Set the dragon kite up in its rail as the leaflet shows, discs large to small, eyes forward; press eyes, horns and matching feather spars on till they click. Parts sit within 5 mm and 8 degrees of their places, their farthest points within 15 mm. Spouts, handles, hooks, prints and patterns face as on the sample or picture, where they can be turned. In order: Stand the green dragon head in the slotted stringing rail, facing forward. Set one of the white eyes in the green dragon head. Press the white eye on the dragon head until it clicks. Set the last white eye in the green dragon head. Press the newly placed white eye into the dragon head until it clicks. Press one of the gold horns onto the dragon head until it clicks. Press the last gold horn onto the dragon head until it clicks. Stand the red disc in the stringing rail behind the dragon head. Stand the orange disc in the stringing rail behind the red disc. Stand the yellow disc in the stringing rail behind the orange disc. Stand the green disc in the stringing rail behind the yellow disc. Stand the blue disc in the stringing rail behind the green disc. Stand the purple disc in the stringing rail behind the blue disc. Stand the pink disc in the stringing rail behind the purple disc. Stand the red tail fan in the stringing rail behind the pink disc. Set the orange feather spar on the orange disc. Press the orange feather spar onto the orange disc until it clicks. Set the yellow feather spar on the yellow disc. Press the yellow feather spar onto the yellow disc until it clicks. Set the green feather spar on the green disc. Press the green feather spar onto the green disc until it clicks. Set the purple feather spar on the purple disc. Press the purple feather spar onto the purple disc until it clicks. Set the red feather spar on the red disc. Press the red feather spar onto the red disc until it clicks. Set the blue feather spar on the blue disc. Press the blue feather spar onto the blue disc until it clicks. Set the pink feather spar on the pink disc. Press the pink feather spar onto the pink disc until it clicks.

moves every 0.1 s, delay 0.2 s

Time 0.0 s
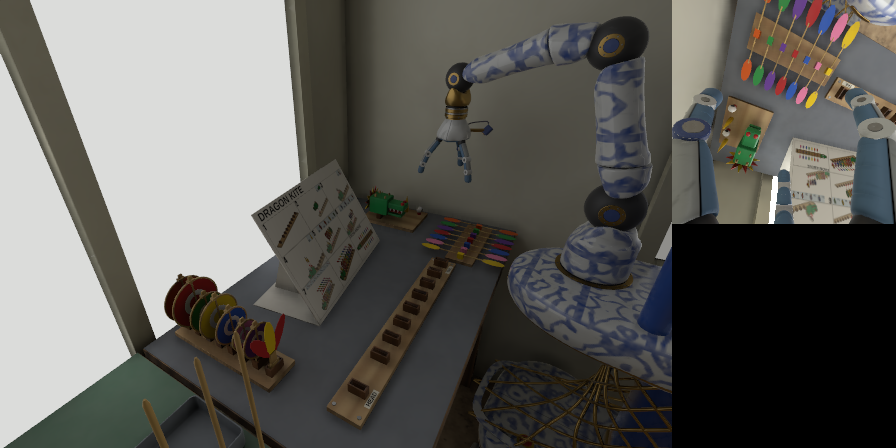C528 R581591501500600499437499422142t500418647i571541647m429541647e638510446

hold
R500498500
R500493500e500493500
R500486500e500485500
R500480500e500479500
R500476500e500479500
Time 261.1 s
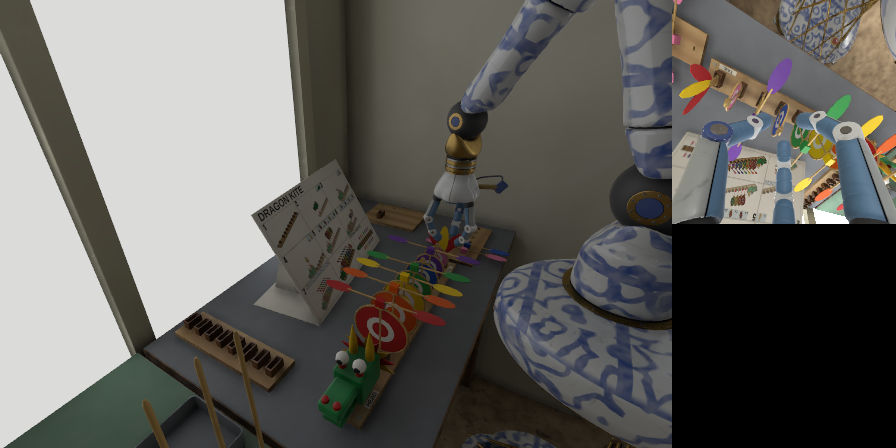C528 R563603425498600497444496417034t500475647i521512647m479512646e595476386

R531510545500500499500
R530512546
R529514547500500500500
R527515547
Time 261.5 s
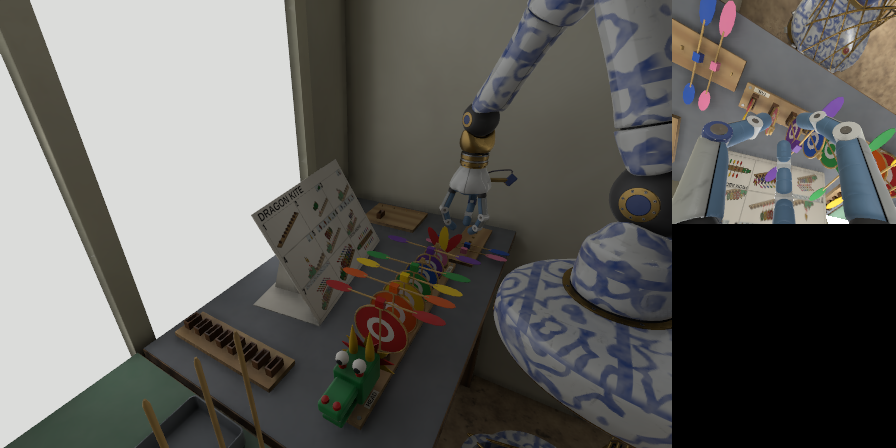C528 R577607445498600496444495417034t500475647i521512647m479512646e596479398

R525517547500501500500
R523521546
R519524542e503527534
R514526534501500500500e501527530
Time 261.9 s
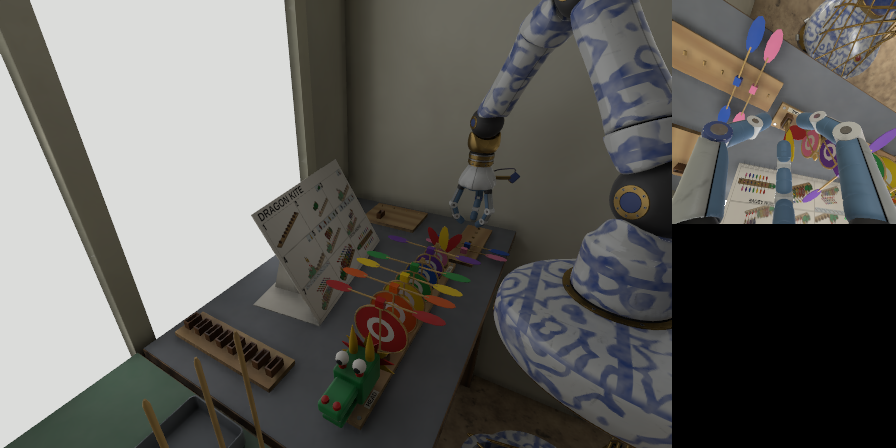C528 R588614465497600494444494418034t500475647i521512647m479512646e599488414

R508525525
R504522518
R501519512500500500500
R500517507
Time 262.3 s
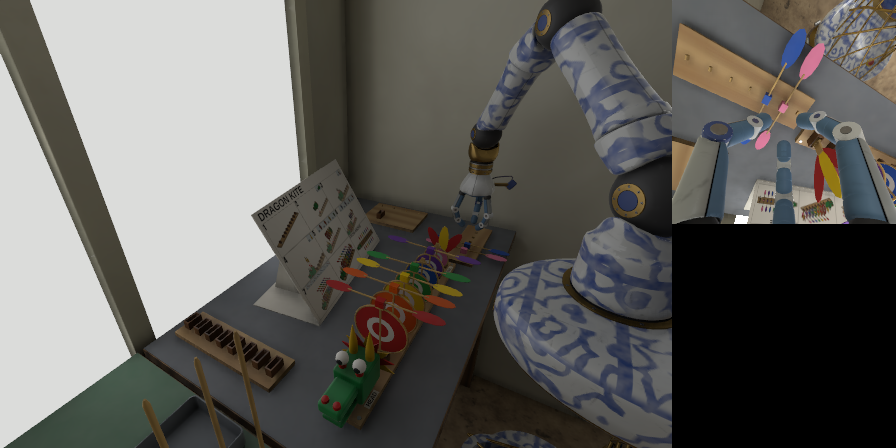C528 R594625478497600494444493418034t500475647i521512647m479512646e601499427

R500516505
R500515503501500501500
R500515502
R500515502
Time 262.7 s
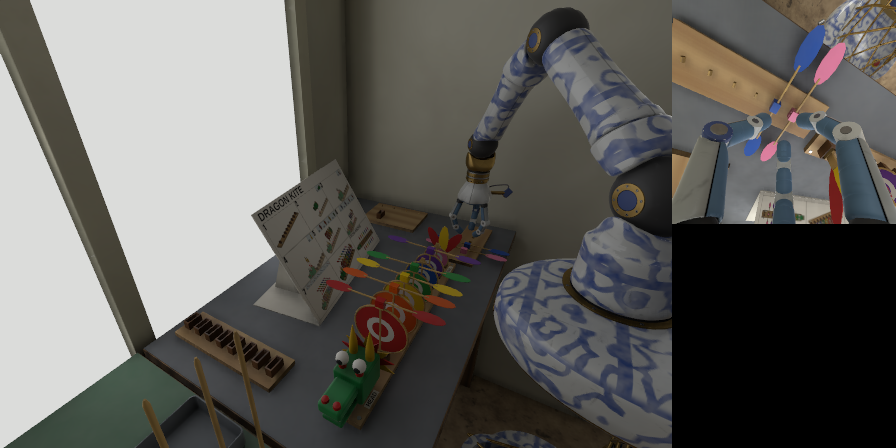C528 R594632481497600494444493418034t500475647i521512647m479512646e601506433

R500513501
hold
R500501500
hold
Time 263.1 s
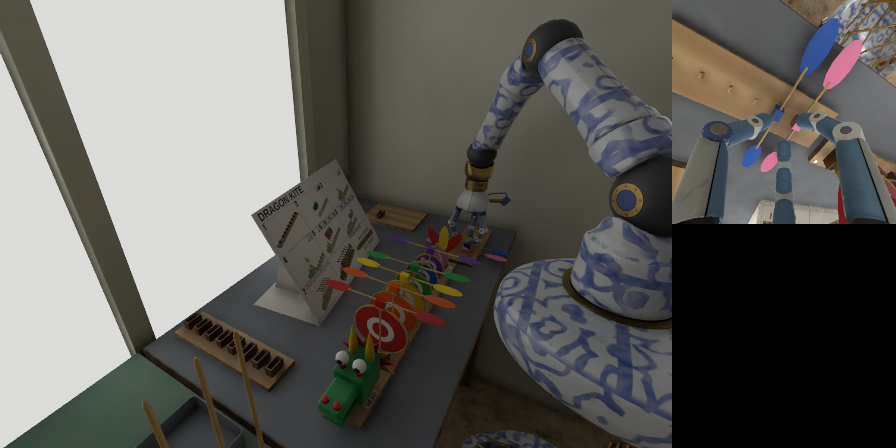C528 R595638482496600494444493418034t500475647i521512647m479512646e602510436

hold
R500506500
R500512500499500500500
R500514500
R501512499
